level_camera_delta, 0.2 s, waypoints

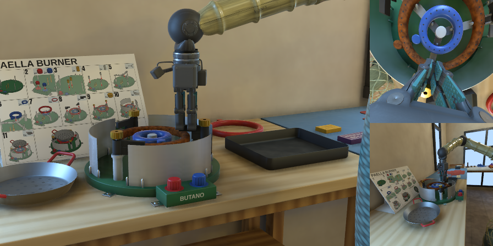R 3 294 1220, 0 100 0, 11 0 99, 9. Base. Camera 406, 0 24 97, 100 0 0

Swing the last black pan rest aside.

R502499506500515500491 B500500500
